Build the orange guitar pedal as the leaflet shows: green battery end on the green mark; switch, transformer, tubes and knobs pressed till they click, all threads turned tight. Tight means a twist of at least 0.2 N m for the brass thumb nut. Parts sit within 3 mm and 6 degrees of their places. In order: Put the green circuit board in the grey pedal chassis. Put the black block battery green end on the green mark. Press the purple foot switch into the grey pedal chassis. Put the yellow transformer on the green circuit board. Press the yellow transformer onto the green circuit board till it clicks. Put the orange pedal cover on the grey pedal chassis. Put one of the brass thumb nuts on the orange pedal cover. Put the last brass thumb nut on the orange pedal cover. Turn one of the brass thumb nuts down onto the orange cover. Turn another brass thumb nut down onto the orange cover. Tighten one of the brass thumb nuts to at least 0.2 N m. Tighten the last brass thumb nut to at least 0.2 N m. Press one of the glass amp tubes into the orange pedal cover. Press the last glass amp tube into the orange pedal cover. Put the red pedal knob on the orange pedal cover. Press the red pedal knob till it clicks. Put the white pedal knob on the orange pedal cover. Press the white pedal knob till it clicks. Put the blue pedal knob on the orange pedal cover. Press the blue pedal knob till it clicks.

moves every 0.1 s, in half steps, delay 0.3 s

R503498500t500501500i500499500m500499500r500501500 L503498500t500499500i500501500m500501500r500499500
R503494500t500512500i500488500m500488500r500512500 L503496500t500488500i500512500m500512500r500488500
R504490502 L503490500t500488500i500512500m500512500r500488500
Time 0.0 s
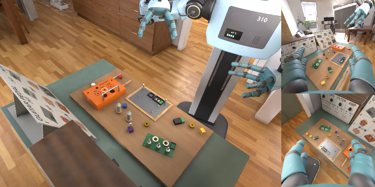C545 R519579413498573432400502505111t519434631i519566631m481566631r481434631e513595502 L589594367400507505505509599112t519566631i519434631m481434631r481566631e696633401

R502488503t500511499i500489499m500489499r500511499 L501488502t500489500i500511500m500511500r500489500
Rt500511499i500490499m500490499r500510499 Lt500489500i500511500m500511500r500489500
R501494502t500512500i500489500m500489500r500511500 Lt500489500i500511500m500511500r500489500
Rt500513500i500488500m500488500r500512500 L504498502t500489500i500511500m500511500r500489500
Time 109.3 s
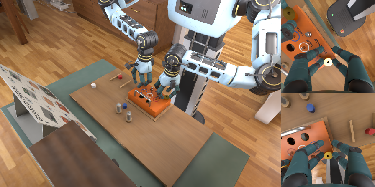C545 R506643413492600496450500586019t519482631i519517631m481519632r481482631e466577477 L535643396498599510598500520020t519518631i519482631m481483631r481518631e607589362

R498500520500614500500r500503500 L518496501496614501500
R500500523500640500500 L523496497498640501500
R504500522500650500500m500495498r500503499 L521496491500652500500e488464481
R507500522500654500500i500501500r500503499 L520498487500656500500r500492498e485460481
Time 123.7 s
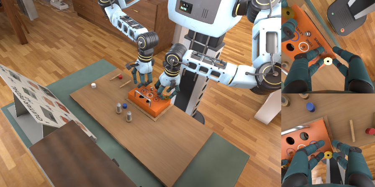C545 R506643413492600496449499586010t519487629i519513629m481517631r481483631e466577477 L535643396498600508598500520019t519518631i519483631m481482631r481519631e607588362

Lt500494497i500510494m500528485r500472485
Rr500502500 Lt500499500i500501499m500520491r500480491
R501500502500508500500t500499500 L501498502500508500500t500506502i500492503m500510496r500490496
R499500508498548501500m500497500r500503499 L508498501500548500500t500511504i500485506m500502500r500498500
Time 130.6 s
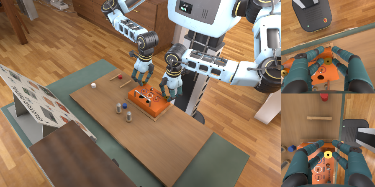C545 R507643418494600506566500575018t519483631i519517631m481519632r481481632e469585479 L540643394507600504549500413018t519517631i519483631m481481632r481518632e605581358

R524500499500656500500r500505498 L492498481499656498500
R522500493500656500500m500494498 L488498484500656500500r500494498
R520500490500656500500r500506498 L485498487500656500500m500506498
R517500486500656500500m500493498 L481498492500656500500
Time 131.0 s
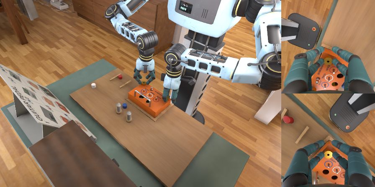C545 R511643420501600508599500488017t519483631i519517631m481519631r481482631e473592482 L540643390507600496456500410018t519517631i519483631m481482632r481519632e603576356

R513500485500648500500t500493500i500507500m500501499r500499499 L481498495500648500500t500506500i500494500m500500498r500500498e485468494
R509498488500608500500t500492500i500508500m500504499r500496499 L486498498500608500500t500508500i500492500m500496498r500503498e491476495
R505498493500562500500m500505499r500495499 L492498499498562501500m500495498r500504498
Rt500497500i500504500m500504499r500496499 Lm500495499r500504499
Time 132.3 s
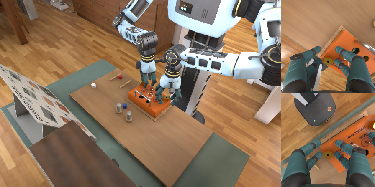C545 R515643416508600502522500402033t519475631i519525631m481525631r481475631e482602485 L536643387499600491401500511034t519525631i519475631m481475631r481525631e600569354

R480498510500346500500 L516500518499344498500
R479498506502344499500 L513500520499344498500e506526508
R480498503502344499500 L509500521500344500500e507524509
R478498497501344502500 L503498523500344500500
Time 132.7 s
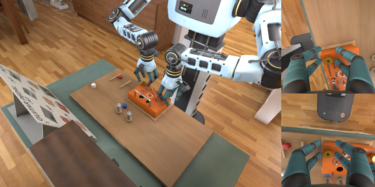C545 R513643419504600507586500449034t519475631i519525631m481525631r481475631e476596483 L539643388505600494423500436034t519525631i519475631m481475631r481525631e602573355

R479498493500344500500 L499500524500344500500
R483500488500344500500 L496500524500344500500
R486500485500344500500 L492500522500344500500
R491500482500344500500 L486500518500344500500
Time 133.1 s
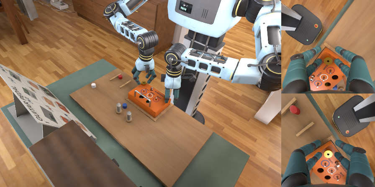C545 R509643419497600508595500532034t519475631i519525631m481525631r481475631e471589481 L540643391508600500499500400034t519525631i519475631m481475631r481525631e603578357

R495500481500346500500 L483500514500344500500
R500500480500346500500 L480502510500344500500e510526513
R502500480498352501500t500505500i500495500m500495500r500505500 L481502505500352500500t500495500i500505500m500504500r500495500
R502500486498392501500 L485502504501392502500
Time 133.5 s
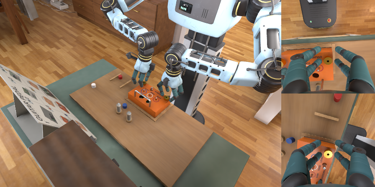C545 R507643417492600503537500593034t519475631i519525631m481525631r481475631e468583478 L539643395506600506576500435034t519525631i519475631m481475631r481525631e605583359

R502500493498438501500t500505500m500495500r500505500 Lt500495500m500504500r500495500
Rt500505500i500495500m500495500r500505500 Lt500495500i500505500m500504500r500495500
Rt500501500i500499500m500498500r500502500 L501498502498492501500m500504500r500496500
Rt500508497i500487496m500486495r500514495 Lt500499500i500501500m500501500r500499500
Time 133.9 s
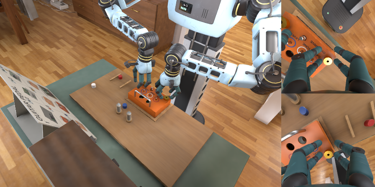C545 R506643413492600497460500591027t519479631i519522631m481522631r481478631e467578477 L536643396500600509600499509027t519521631i519478631m481478631r481522631e606587361

Rt500517492i500474487m500472486r500528486 Lt500494497i500510496m500511496r500489496
Rt500521490i500468482m500465480r500535480 Lt500487494i500520491m500521491r500479491
Rt500512494i500481489m500470483r500530483 Lt500484493i500524488m500527488r500474487
Rt500491505i500513507m500500501r500500501 Lt500490496i500516492m500525489r500475488
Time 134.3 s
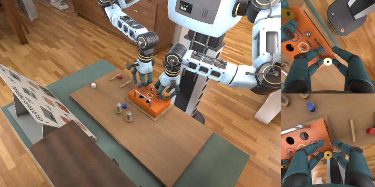C545 R507643413492600495450500586017t519483630i519517630m481518631r481482631e466577477 L535643396498600509598500520019t519517631i519482631m481480631r481518631e607588362

R501498502500508500500t500490505i500514507 L503498500500508500500t500509505i500488506m500501501r500501501
R499498508500548500500t500491504i500513505 L508498501500548500500t500510504i500487506m500501501
R497500515500594500500r500502500 L516500500500594500500t500508503i500489505m500502501
R498500520500630500500 L520500497500630500500
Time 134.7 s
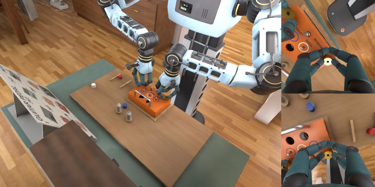C545 R507643413492600495450500586000t519493626i519504625m481517630r481483630e466577477 L535643396498600508598500520000t519507627i519496625m481483630r481516630e607588362

R501500524500646500500m500497499r500503499 L521500494499646498500m500504499r500498500
R506500523500652500500t500501500i500499500m500496499r500504499 L520500490499654498500
R510500523500656500500i500499500 L517500486500656497500m500505499r500497500
R515500519500656500500m500496499 L515500483502656499500m500505499
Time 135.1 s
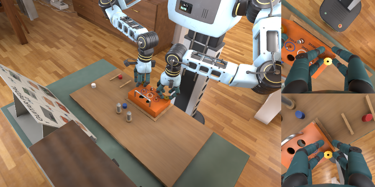C545 R506643415492600499487500599018t519483631i519517631m481519632r481481632e467580478 L537643396501600508598501480016t519516631i519485631m481481632r481518631e606586360

R518500516500656500500r500505499 L511500481502656499500r500496499e486466485
R521500511501656502500m500495498 L507500479500656500500m500506499e485464487
R523500507502656499500r500505498 L501500479499656498500m500506498
R524500501502656499500r500506498 L497500480499656498500r500495498
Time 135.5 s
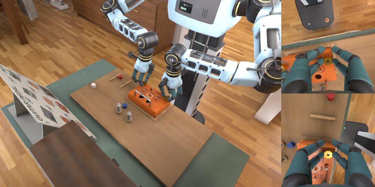C545 R507643418494600505566500575016t519484631i519516631m481518632r481481632e470586480 L540643394507600504549500413016t519516631i519484631m481481632r481519632e604581358

R524500499500656500500m500494498 L491500482499656498500m500506498
R521500494500656500500e526536510 L486498483500656500500m500506498r500494498
R520498490500656500500r500507498 L485498487500656500500
R516498485500656500500m500494498 L481498492500656500500m500506498r500493498
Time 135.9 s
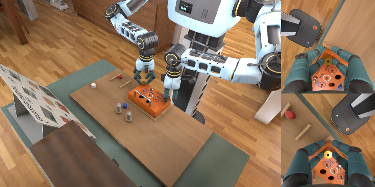C545 R511643420500600508600500499016t519484631i519516631m481518631r481481632e473592482 L540643390508600497466500406016t519516631i519484631m481482632r481519632e602576356

R513500485500648500500t500494500i500506500m500499498r500501498 L481498495500648500500t500506500i500493500m500500498r500499498
R509500488500608500500t500491500i500509500m500503498r500497498 L486500498500608500500t500509500i500491500m500496498r500503498
R505500493500562500500m500504499r500496498 Lm500496498r500503498
Rm500505499r500496499 L498498501498526501500m500495499r500503499
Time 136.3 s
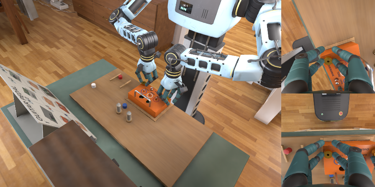C545 R514643418507600506564500423016t519484631i519516631m481518631r481482632e478598483 L538643387503600492406500465016t519516631i519484631m481482632r481519632e601572355

Rm500504501r500496500 Lm500496501r500503500
Rm500503501r500497501 L500498500r500503501
R501498502 L500500500500500500500m500498501
hold
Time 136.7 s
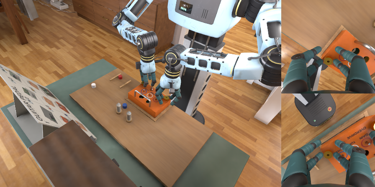C545 R515643416509600503523500403032t519476631i519524631m481521630r481479630e481602484 L536643387500600492400500510033t519525631i519476631m481479630r481521630e600570355

hold
hold
R499498508500452500500 L508498504500452500500e500502500
R494498515500404500500 L515496503500404500500
